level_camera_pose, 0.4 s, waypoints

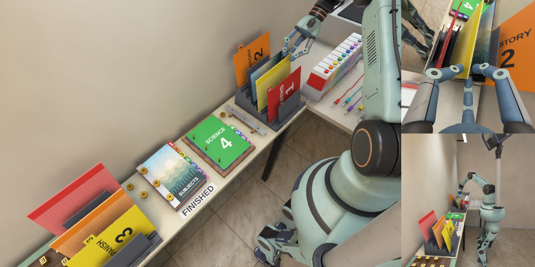R 304 610 776, -55 71 -43, -55 8 83, 19, tips 0 -18 147, 15 9 146, -15 9 146. Base. Camera 803, -5 82 57, 100 6 0
R576652444445571457445508583019t500500500i500500500m500500500 B500500500

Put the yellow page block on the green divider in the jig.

R576653444445572457445508583019t500499499 B499500500
